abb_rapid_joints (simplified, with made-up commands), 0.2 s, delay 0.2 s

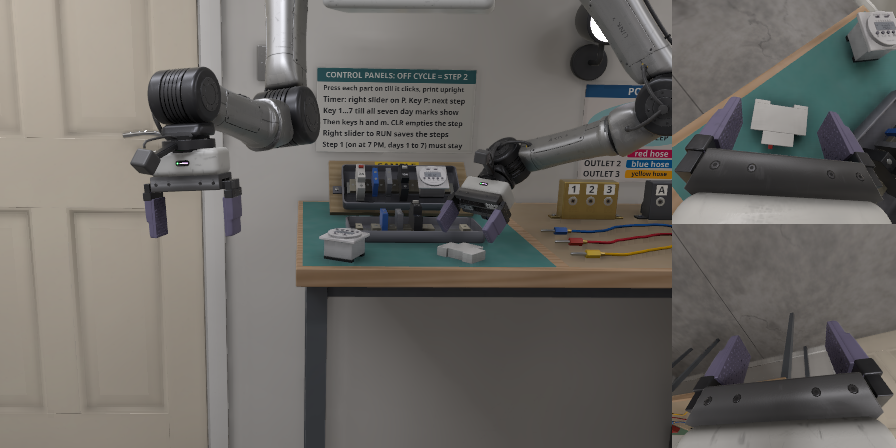R joints 18 -8 9 89 -5 -101 170, 515 -218 140, 8 9 -99, 5 -100 -9, 94. L joints 11 40 -123 110 -64 -75 -77, 41 127 52, 64 -41 -65, -54 -84 0, 94. Torso joints 760. Base. Camera 1403 165 377, -95 -20 -24, -21 98 2
T_ROB_R: MoveAbsJ [17.5,-7.8,9.0,88.9,-4.5,-101.0,169.9], v10, fine, tool0;
T_ROB_R: g_MoveTo 94.0;
T_ROB_L: MoveAbsJ [10.7,40.0,-123.0,110.2,-63.5,-75.0,-76.9], v10, fine, tool0;
T_ROB_L: g_MoveTo 94.0;
Set_torso [760.4];
Set_base [0.0,0.0,0.0];

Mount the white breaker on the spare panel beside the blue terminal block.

T_ROB_L: MoveAbsJ [10.4,39.4,-122.7,108.2,-63.9,-74.5,-75.7], v50, fine, tool0;
